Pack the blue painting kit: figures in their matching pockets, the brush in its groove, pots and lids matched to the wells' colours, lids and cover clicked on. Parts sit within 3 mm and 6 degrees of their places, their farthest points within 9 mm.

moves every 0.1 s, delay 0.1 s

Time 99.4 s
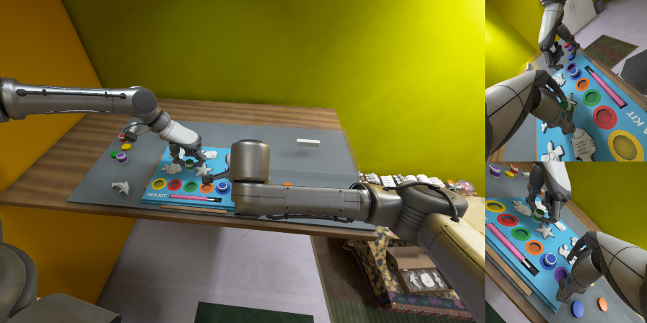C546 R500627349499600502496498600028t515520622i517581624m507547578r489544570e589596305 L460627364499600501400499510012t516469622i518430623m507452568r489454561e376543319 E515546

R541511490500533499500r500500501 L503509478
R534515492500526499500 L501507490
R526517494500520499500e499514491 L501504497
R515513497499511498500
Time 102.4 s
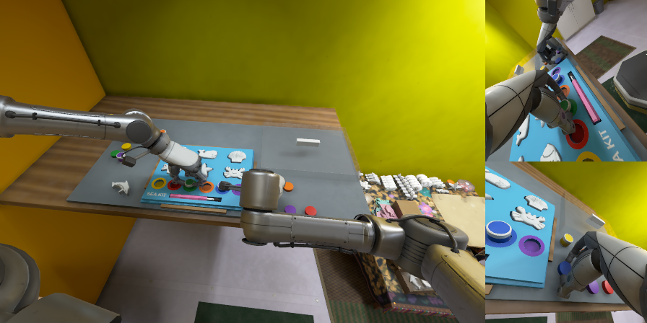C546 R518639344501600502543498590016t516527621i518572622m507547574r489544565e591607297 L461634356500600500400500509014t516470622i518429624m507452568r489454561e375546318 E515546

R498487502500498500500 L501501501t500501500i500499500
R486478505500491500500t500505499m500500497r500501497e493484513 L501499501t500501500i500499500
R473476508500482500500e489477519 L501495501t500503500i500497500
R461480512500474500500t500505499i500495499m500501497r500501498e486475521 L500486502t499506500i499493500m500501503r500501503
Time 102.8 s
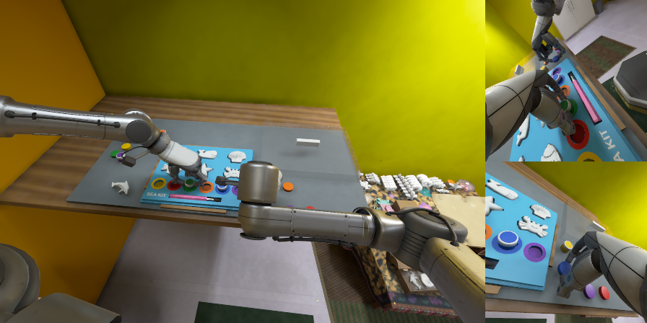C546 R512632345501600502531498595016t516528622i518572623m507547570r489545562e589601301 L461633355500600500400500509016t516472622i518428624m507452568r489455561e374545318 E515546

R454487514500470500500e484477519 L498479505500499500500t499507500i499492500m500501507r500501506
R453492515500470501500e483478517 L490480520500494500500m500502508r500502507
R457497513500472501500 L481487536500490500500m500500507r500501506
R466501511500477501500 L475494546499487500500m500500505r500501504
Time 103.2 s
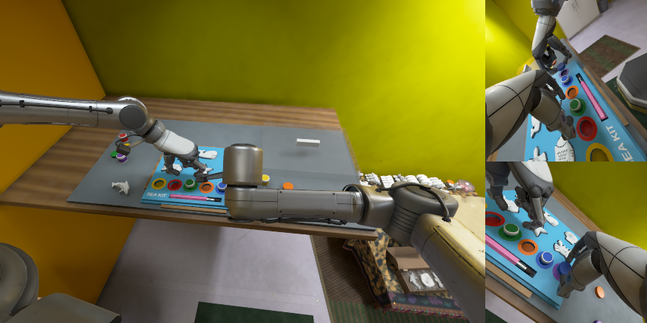C546 R493627351501600502490498599016t516528622i518572623m507548568r489546561e582592309 L457625363500600500400500501026t515478622i517420624m507454576r489457568e373542316 E515546

R477504508500484501500 L473498548499485500500t500501500r500500503
R488504504500491502500 L473500549500485501500m500500502e499495498
L473501549501485501500e501497501
R501502501 L474501549501485501500e502498502
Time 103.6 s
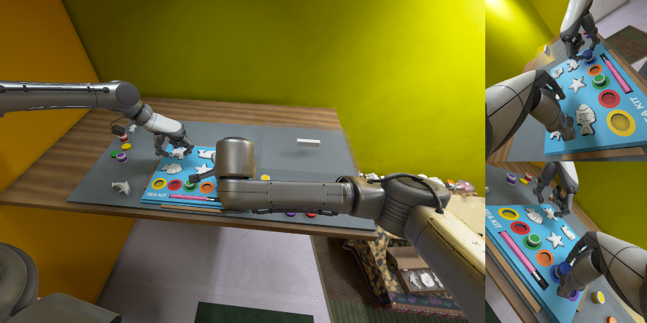C546 R486628353500600502475498597016t516528622i518572623m507548568r489546561e581591309 L445624383500600499402500480027t515479622i517420624m507453580r489457571e375542318 E515546

L473503549501485501500
L472504550501485501500
L473505549501485500500
L474506548501485500500
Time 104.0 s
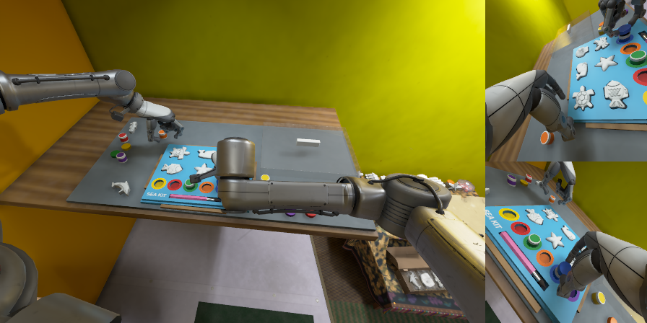C546 R486628353499600502475498597016t516528622i518572623m507548568r489546561e581591309 L434625403501600499409500459027t515479622i517420624m507453580r489457571e379546323 E515546

L475508545501486501500
L480510538501489501500
L486511528501492501500
L492509515
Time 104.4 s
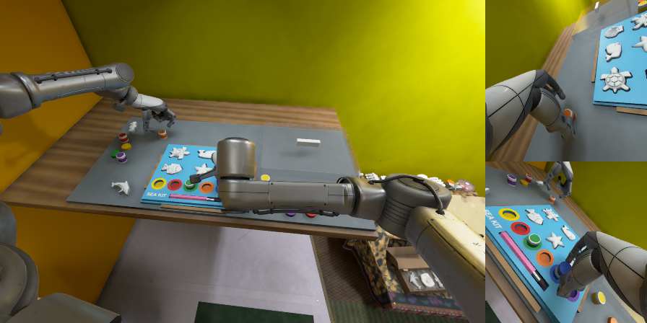C546 R486628353499600502475498597016t516528622i518572623m507548568r489546561e581591309 L425628418501600499417500445027t515479622i517420624m507453580r489457571e386552329 E515546

L498504506
L500501502501499501500
hold
L501502502
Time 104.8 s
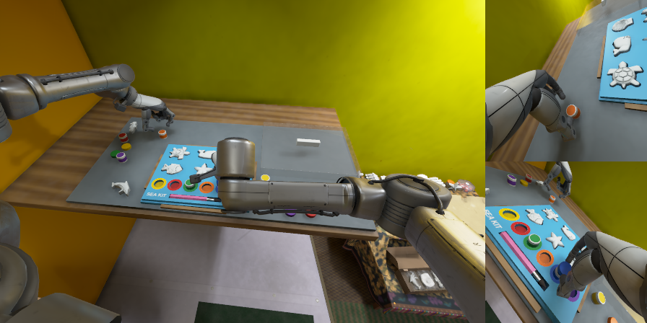C546 R486628353499600502475498597016t516528622i518572623m507548568r489546561e581591309 L424629419500600500417500443027t515479622i517420624m507453580r489457571e386553329 E515546

hold
hold
hold
L501501502
Le495492496
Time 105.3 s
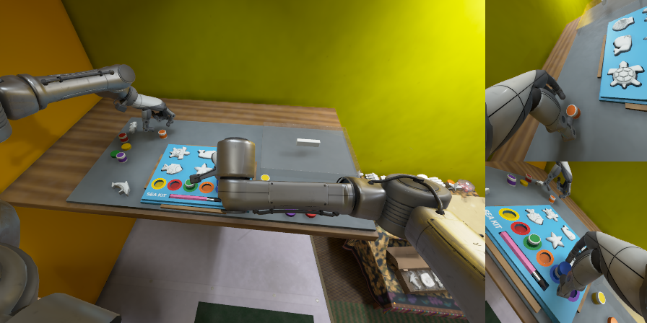C546 R486628353499600502475498597016t516528622i518572623m507548568r489546561e581591309 L424629420500600500418500443027t515479622i517420624m507453580r489457571e386553329 E515546

hold
hold
hold
R501504500 L500509502t500497500i500504500
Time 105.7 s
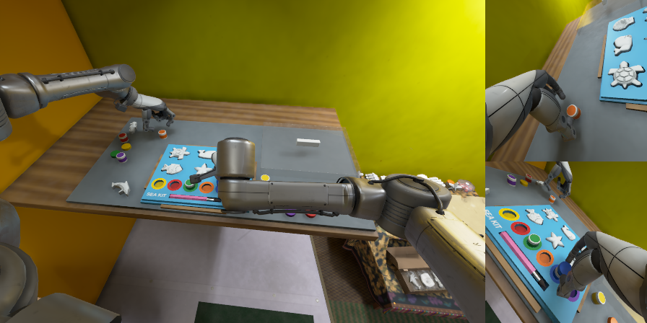C546 R486628353499600502475498597016t516528622i518572623m507548568r489546561e581591309 L424629420500600500418500443027t515479622i517420624m507453580r489457571e387552330 E515546

R501507500 L500516502t501495500i501505500
R501510501 L501518501i501505500
R501510501 L501515501t501496500i501505500
L501511501t501496500i500505500
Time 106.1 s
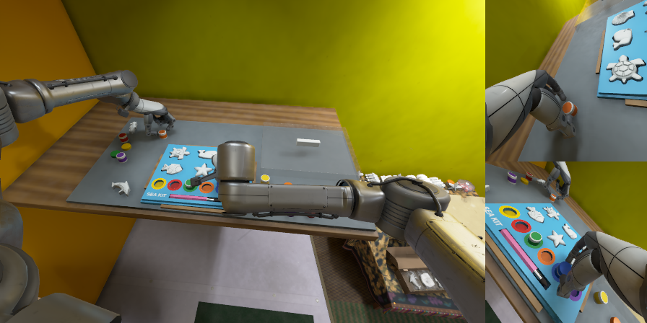C546 R486631352499600502475498597016t516528622i518572623m507548568r489546561e581593308 L424635420500600500418500443019t516474622i518426624m507453580r489457571e388555330 E515546

R501503501 L501509502t501496500i500505500
L501506502t501496500i501505500
R501502501 Lt501495500i501505500
Lt500498499i500502499
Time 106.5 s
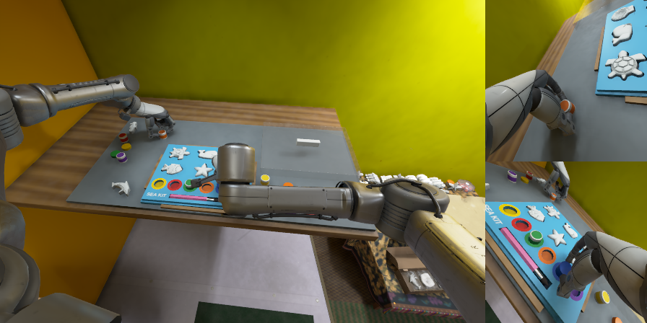C546 R486631353499600502475498597016t516528622i518572623m507548568r489546561e581593308 L424637420500600500418500443013t516471622i518430624m507453580r489457571e388557331 E515546

Lt500496499i500504498m500500497r500500498
Lt500495498i500505497r500500497
Lt500494499i501506498m500500496r500500497
Rt500504499i501496499 Lt500494499m500500497r500500497
Rt500501500i500499500 Lt500494499m500500497r500500497
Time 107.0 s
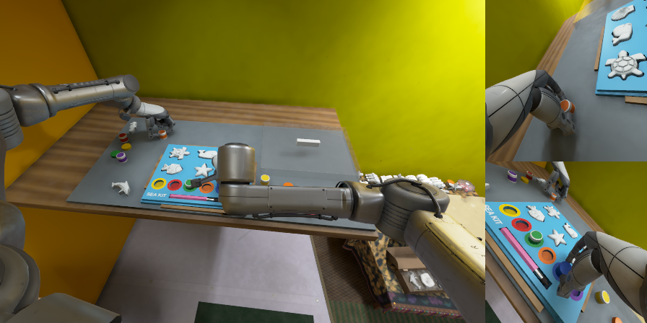C546 R486631353499600502475498597016t516528622i518572623m507548568r489546561e581593308 L424637420500600500418500443012t516470622i518431623m507453576r489457568e388557331 E515546

R501503501t500499500i500501500 L501500501t500494499m500500497r500500497
R501502501 L502493499500502500500
Rt500499500i500501500 L505485496500504500500t500494499m500500497r500499497
R501500501t500499500i500501500 L514482485500510500500
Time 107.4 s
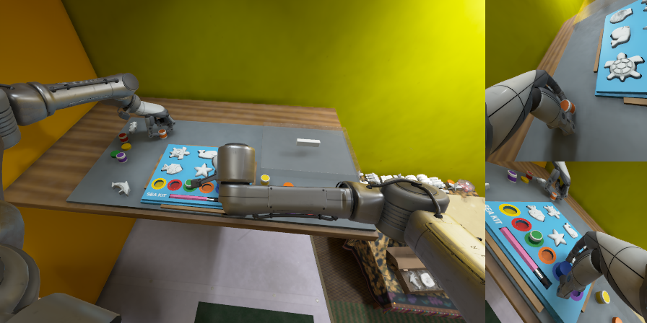C546 R486631352499600502475498597018t516526622i518573623m507548568r489546561e581593308 L425634419500600500416500446012t516470622i518431623m507453572r489456564e387555330 E515546

Rt499497500i499503500e499499501 L523485472499518500500t500495499m500500497r500499497e484481486
R501499500t499493500i499507500m500499503r500499503 L530488463499523500500
R501497501t499494500i499507500m500499507r500499506 L533490459499526500500m500499498r500499498
R501494501m500498508r500498507 L534493457499527500500
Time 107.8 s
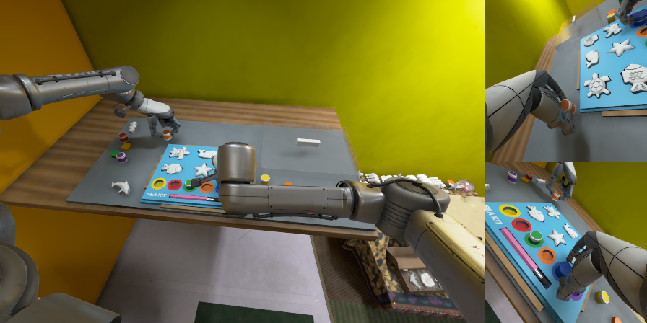C546 R486630353499600502475498597026t515521622i517580623m507547571r489545564e581592309 L436627404500600501404500473013t516470622i518431623m507453569r489455561e383550326 E515546

R502492501t500499500m500500507r500499506 L535494457499527500500
R508490501500495500500m500500505r500499504 L535496457499527500500m500499499r500499500e494492494
R516489502500488500500r500500503e522484502 L535497457499527500500e496491497
R527492504500480500500m500500502 L536498457499527500500e499493499
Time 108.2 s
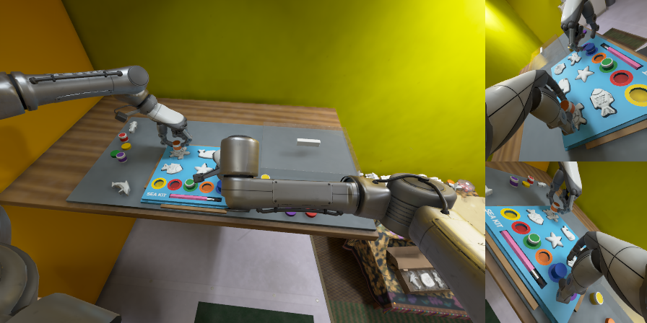C546 R489625353499600502467498594028t515520622i516581623m507547579r489544570e586589309 L450625386499600501401499512013t516470622i518431623m507451568r489454560e382548326 E515546

R536496505500473500500r500500501 L536499456499528500500
R542500504499469500500 L536501456498528500500
R544502505499467500500 L535503457498527500500
R544504505499466501500 L533506460499525499500
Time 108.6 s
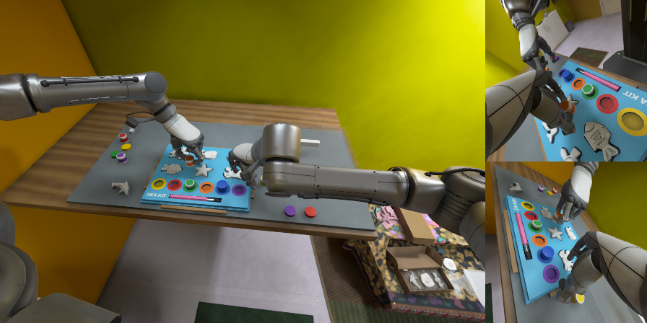C546 R505625354500600502431498572028t515520622i516581623m507547580r489544571e606579304 L464625367499600501413499549013t516470622i518431623m507451568r489454561e385550329 E515546

R544505505499466501500 L529509464499523499500e509503508
R544505506499466501500 L522512473499517500500e508502507
R544506507499466500500 L515513484499511500500
R543510506499467500500 L508510493499505500500
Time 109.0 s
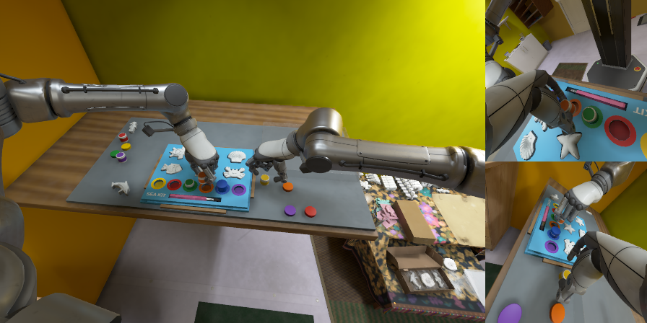C546 R523626356499600501405498531028t515520622i516581623m507547580r489544571e618564301 L473628355500600500428500570013t516470622i518431623m507451568r489454561e390552333 E515546

R540513506499469501500 L503505498
R532517504499476501500
R523518503499483500500
R512513502499491499500
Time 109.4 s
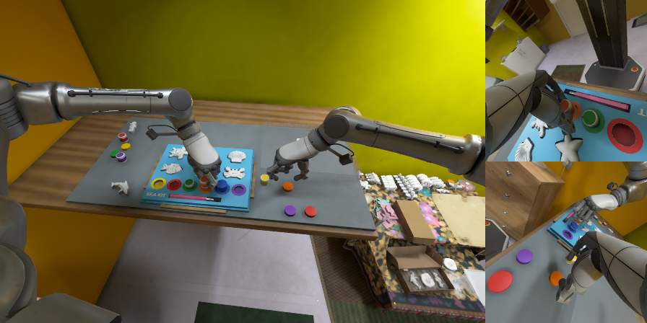C546 R536632357497600500400497496028t515520622i516581623m507547580r489544571e619566299 L474629354500600500429500571013t516470622i518431623m507451568r489454561e390553333 E515546

R505507502
R501502501500499500500
R501502501
hold
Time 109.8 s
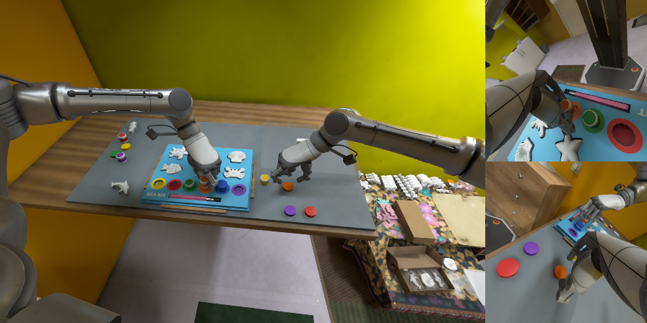C546 R537633357497600500400498493028t515520622i516581623m507547580r489544571e618567300 L474629354500600500429500571013t516470622i518431623m507451568r489454561e390553333 E515546

hold
hold
L501501501
L501501500
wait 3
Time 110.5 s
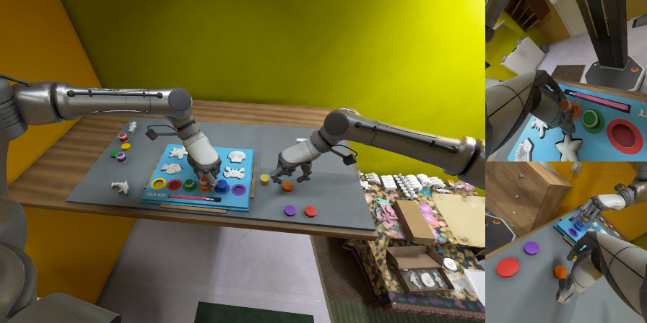C546 R537633357498600500400498493028t515520622i516581623m507547580r489544571e618567300 L473629354500600500429500571013t516470622i518431623m507451568r489454561e390553333 E515546

R501509501t500503500i500497500 L502505502500501500500
R500515501t501504500i501495500 L502509502
R500517501 L501511501
R501515501t501504500i501495500 L501511501
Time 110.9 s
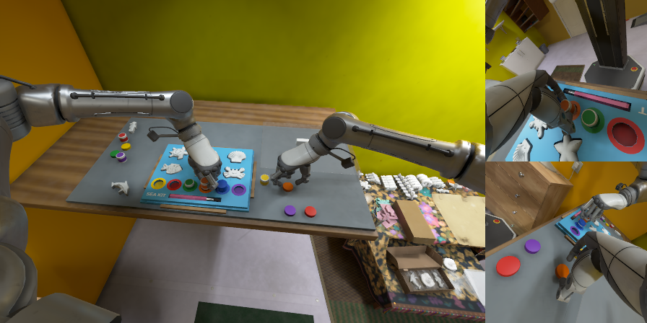C546 R536637357498600500400498492023t515523622i517577623m507547580r489544571e617570299 L474632354500600500430500571013t516470622i518431623m507451568r489454561e391555333 E515546

R501512501t500504500i500495500 L501509501
R501509501 L501506501
Rt500504501i500496501
Ri500496501
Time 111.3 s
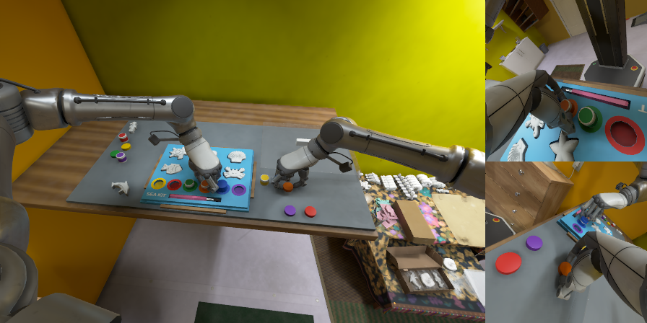C546 R536639357497600500400497493018t516526621i518573623m507547580r489544571e617572300 L474634354500600500430500571013t516470622i518431623m507451568r489454561e391556334 E515546

Rt501504501
Rt500501500i500498499
Rt500504499i501496498m500500498r500500498
Rt500505499i501494498m500500496r500500497
Rt500505500r500500497 Lt500496499i500504499
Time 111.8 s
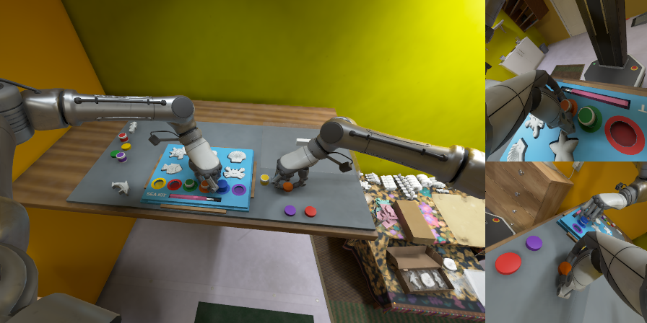C546 R536639357497600500400497493016t516527621i518572623m507547579r489544570e617572300 L474634354500600500430500571013t516470622i518431623m507451568r489454561e391556334 E515546

Rt500505500m500500497r500500497 L501502502t500499500i500501500
R502505501t500505500m500500497r500500497 Lt500501500i500499500
R502497501
R500488501499501500500t500505500m500500497r500501497 L501501501t500501500i500499500
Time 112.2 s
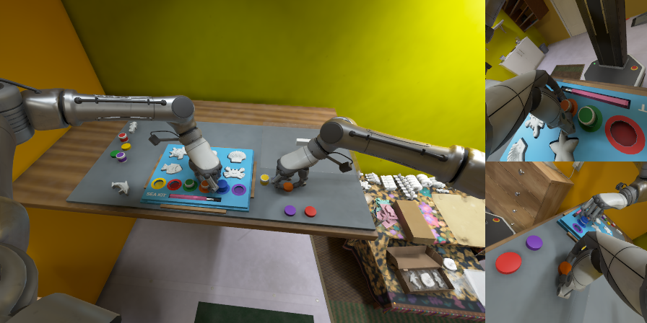C546 R537639357498600500400498493015t516528621i518572623m507547574r489544566e617571300 L474634354500600500430500571015t516471622i518429624m507451568r489454561e391556334 E515546

R489478501500506500500 L501499501t500501500i500499500
R477475500500511500500t500505499m500500497r500501497 L501496501t499503500i499497500
R464479499500517500500 L501486501t499507500i499493500m500501503r500501503
R455485499500522500500t500505499m500500497r500501497e491481510 L498478502500498500500t499507500i499492500m500501506r500502506
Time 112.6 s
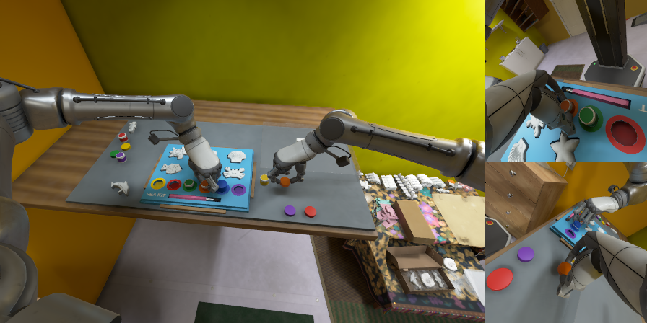C546 R530630357498600500400498504015t516528622i518571623m507547571r489545563e617565301 L474632354500600500430500571018t516473622i517427624m507451568r489454561e391554333 E515546

R450490499500524500500 L486479511500491500500i499494500m500500506r500503507
R447493498500525501500 L472485521500484500500m500500507r500501506
R446495498501525501500t500505499m500502499r500501499 L462492529499478500500m500500506r500500505e472480475
R447496498501525501500 L458497532499475500500m499501505r500500503
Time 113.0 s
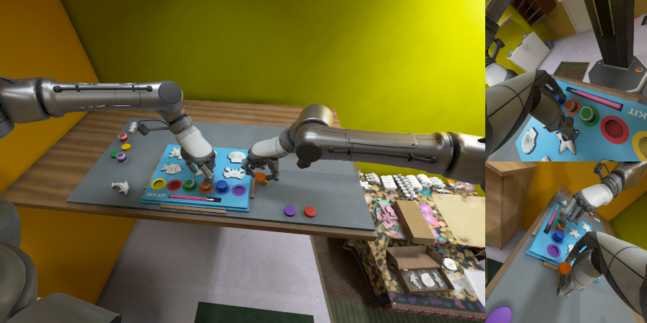C546 R508626356499600500408499538015t516528622i518571623m507547569r489546560e607565308 L466624359500600500419500559027t515479622i517420624m507452576r489456569e383548327 E515546

R448499499501526501500 L457499533500475500500
R448501499501526501500 L457500532500475501500
R451503499501524500500 L457501532500474501500
R456505499501521500500 L456502532501474501500
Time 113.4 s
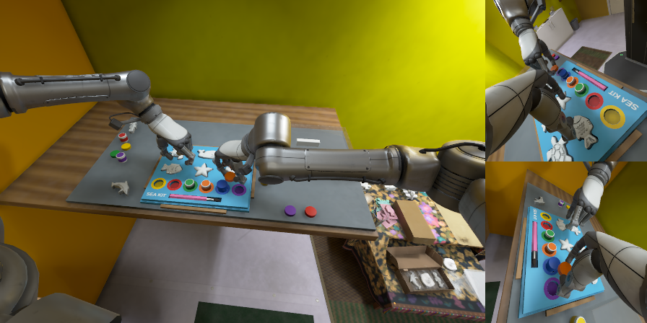C546 R486624355498600501427498568016t516528622i518571623m507549568r489547560e589576313 L447623373500600499403500525027t515480622i517420624m506453580r489457571e376545319 E515546

R467509500501516500500 L456502532501475501500e485488481
R479511500501511500500 L457502533501475500500e488488484
R491509500501506500500 L457503533500474500500
R498505501 L457503532500474501500
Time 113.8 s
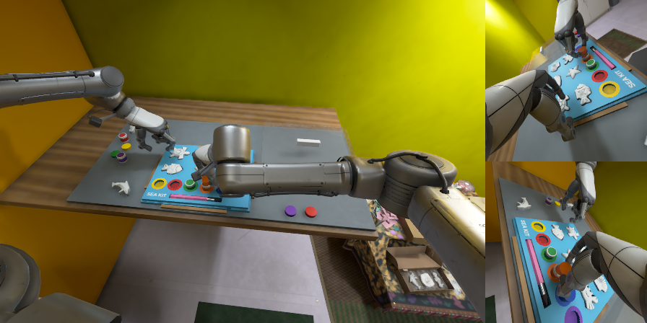C546 R474627354499600502443498582016t516528622i518571623m507549568r489547560e577582314 L429624386501600499401501488027t515480622i517420624m506453580r489457571e373543315 E515546

L457503532501474501500
L457504532501475501500
L456505532501475501500
L457506532501475501500e497497496
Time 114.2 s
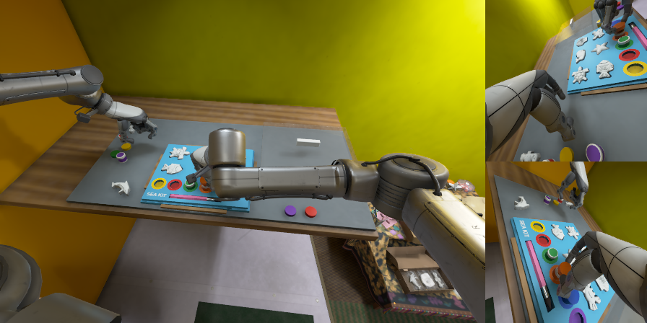C546 R474628354499600502444498583016t516528622i518571623m507549568r489547560e577582314 L410624399501600499412500452027t515480622i517420624m506453580r489457571e372544314 E515546

L459507531500475501500e500496499
L462507530500476501500
L469509525501481501500
L477510518501486501500
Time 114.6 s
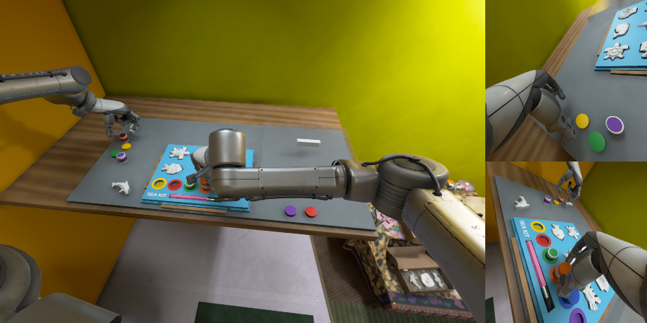C546 R474628354499600502444498582016t516528622i518571623m507549568r489547560e577582314 L393627412501600499434500425027t515480622i517420624m506453580r489457571e374546317 E515546

L487508510501492501500
L497504505
hold
hold
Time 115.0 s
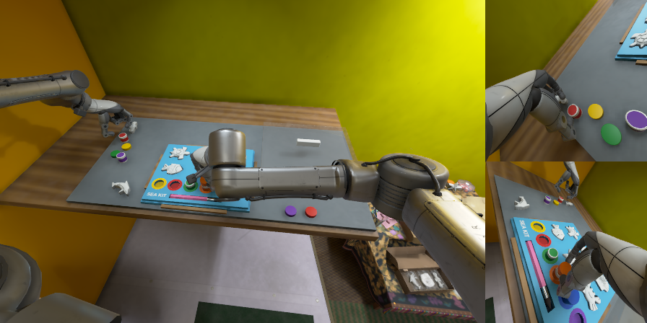C546 R474628354499600502444498582016t516528622i518571623m507549568r489547560e577582314 L388629415500600500442500419027t515480622i517420624m506453580r489457571e375548318 E515546

hold
hold
R501504500 L501509500t501497500i501504500
R501507500 L501516500t501495500i501505500
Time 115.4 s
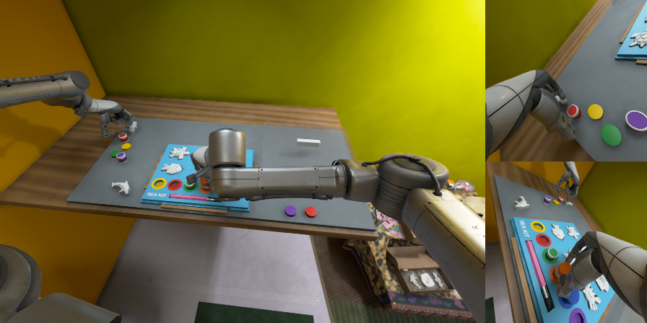C546 R474628354499600502444498582016t516528622i518571623m507549568r489547560e577582314 L388630415500600500442500419026t515479622i517420624m506453580r489457571e375548318 E515546

R501510501 L501518500i501505500
R501510501 L501515500t501496500i501505500
L501511501t501496500i500505500
R501503500 L501508501t501495500i500505500
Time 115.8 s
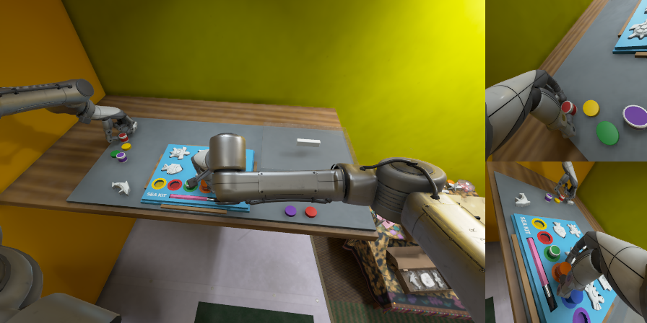C546 R474631354499600502444498582016t516528622i518571623m507549568r489547560e577584313 L388636414500600500442500419017t516473622i518427624m506453580r489457571e375551319 E515546

L501505501t501495500i500505500
Lt501495500i501505500
Lt500499500i500502499
Lt500496499i500504498m500500499r500500499
Lt500495498i500506497m501500496r500500497
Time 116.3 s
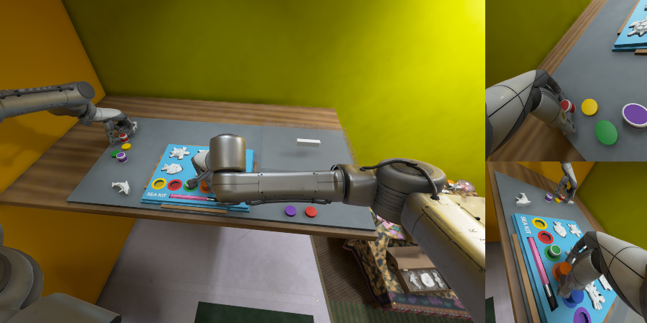C546 R474631354499600502444498582016t516528622i518571623m507549568r489547560e577584313 L388637414500600500442500419013t516470622i518430624m506453579r489457571e375552319 E515546

Lt500495498
Rt500504499i500497499 L501500501t500494499i501506498m500500497r500500497
R501502501t500501500i500499500 L503492499t500494499i501506498m500500497r500500497
Rt500499500i500501500 L506485496500501500500t500494499m500500497r500500497
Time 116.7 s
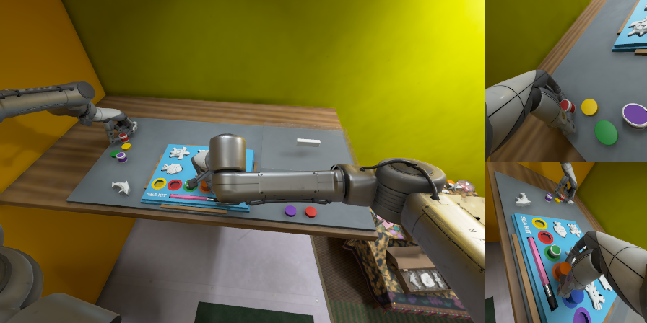C546 R474631354499600502444498582016t516528622i518572623m507549568r489547560e577584313 L388636414500600500442500419012t516470622i518430623m507453575r489456567e375551318 E515546

L517483486500503500500t500494499m500500497r500500497
R501501501t500499500i500501500 L528486475500505500500m500500497r500499497e484469477
R501500501t500499500i500501500 L536489468499506500500e484469473
Rt500497500i500503500 L540492464499506500500t500494498m500500497r500499497e485474474
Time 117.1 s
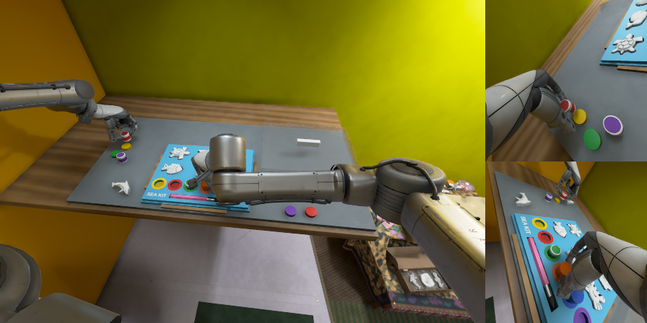C546 R474631354499600502443498582019t516526622i518573623m507549568r489547560e577584313 L398629405500600501437500423012t516470622i518430623m507453571r489456563e371541312 E515546

R501499501t499493500i499507500m500499503r500499503 L542495462499506500500
R501497501t499495500m500499506r500499505 L542497462499507499500
R501494501m500500506r500499507 L542498462499507499500t500494499m500499498r500498499
R502492501m500500507r500499506 L542499463500507499500
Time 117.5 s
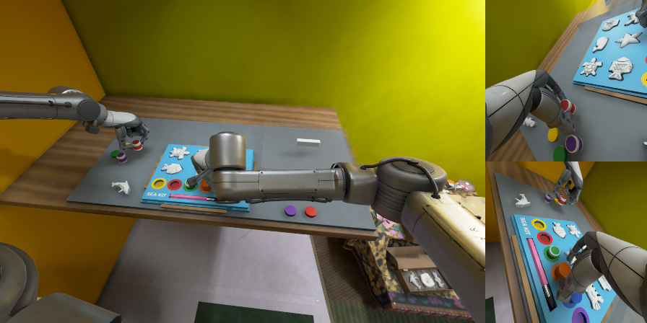C546 R474629354499600502444498582027t515521622i517580623m507548573r489545565e577583314 L415626389499600500430500429012t516469622i518430623m507453569r489455561e367535305 E515546

R508488499m500499506r500499505 L542500462500507500500
R516486498m500499505r500498504 L543501462499507500500
R529487497r500499503 L542501462499506499500
R540489495e536489494 L542502463499506499500
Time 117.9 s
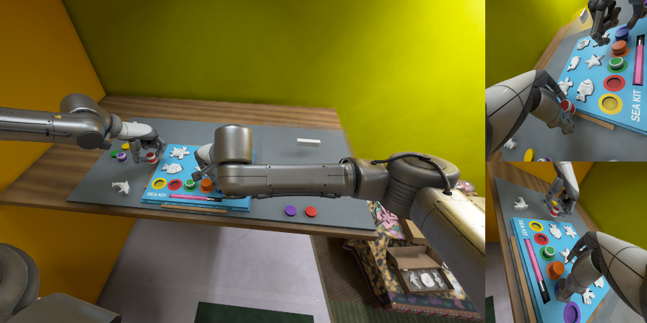C546 R480623353499600502444497582027t515521622i517580623m507547580r489543571e584580313 L432626372499600500423500436012t516470622i518430623m507452567r489453560e365534301 E515546

R547490493e542488491 L540504465499506499500
R549490492e544489487 L536506468499506499500
R550492492e544490484 L527509476500505499500
R550493492e544489481 L518509485500503500500
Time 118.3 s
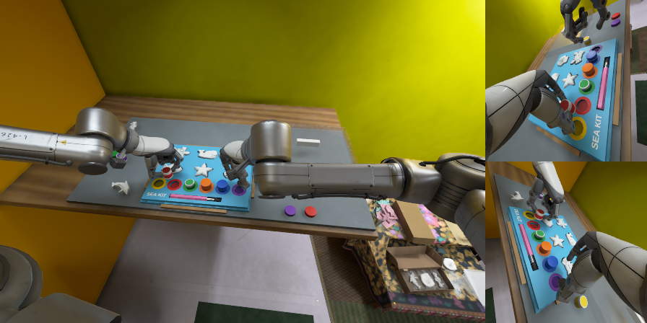C546 R500618349498600503444497582027t515520622i517580623m507547580r489544571e602577307 L447628359500600500418500442012t516469622i518430623m507452567r489453560e364538302 E515546

R551494492e544488478 L510508493
R551494493e544487475
R549496493e540487474
R546498493
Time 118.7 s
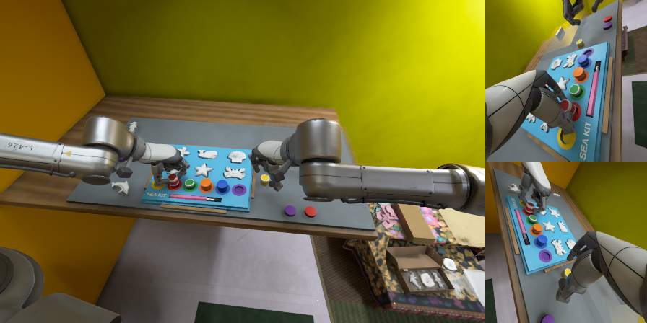C546 R520616346499600503444497582027t515520622i517580623m507547580r489544571e621573297 L449629357500600500418500443012t516470622i518430623m507452567r489453560e364540303 E515546

R538501495 L500501501
R528505496 L500501501
R516505498
hold
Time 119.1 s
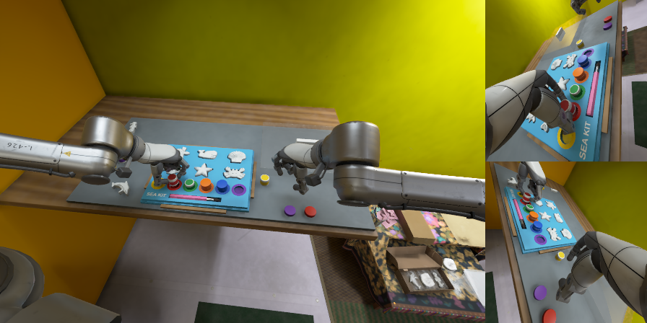C546 R532616344499600502444497582027t515520622i517580623m507547580r489544571e630571289 L449629357500600500418500443012t516470622i518430623m507452567r489453560e364540303 E515546

hold
R501502502
hold
L501505501500501500500
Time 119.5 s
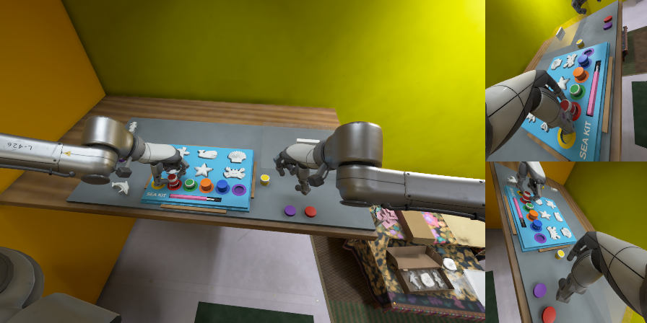C546 R532616344499600502444498582027t515520622i517580623m507547580r489544571e630571288 L449629357500600500418500443012t516470622i518430623m507452567r489453560e364540302 E515546

L500509502
L499511502
L500510502
L501508501
